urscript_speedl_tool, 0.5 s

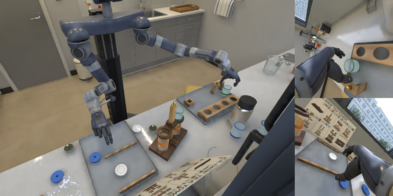R -209 680 501, 18 91 -38, 38 -42 -82, 78, tips 15 0 125, 24 93 125, 7 93 125, -9 40 66, -21 39 59. L 568 671 955, 4 97 23, -97 -1 23, 78, tips 15 0 125, 24 -93 125, 7 -93 125, -10 -40 66, -22 -39 60. Base. Camera 800, -1 64 77, 100 1 0

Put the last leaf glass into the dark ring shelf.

speedl(in_tool([0.000, 0.000, 0.000, 0.00, 0.00, 0.00]), a=5) # right
rq_move(48) # right
set_thumb([0.000, 0.000, 0.000]) # right
set_index([0.000, 0.000, 0.000]) # right
set_middle([0.000, 0.000, 0.000]) # right
set_ring([0.000, 0.000, 0.000]) # right
set_little([0.000, 0.000, 0.000]) # right
speedl(in_tool([-0.020, -0.017, 0.009, 0.00, -0.04, -0.03]), a=5) # left
rq_move(47) # left
set_thumb([0.000, 0.000, 0.000]) # left
set_index([0.000, 0.000, 0.000]) # left
set_middle([0.000, 0.000, 0.000]) # left
set_ring([0.000, 0.000, 0.000]) # left
set_little([0.000, 0.000, 0.000]) # left
set_base([0.000, 0.000, 0.000])
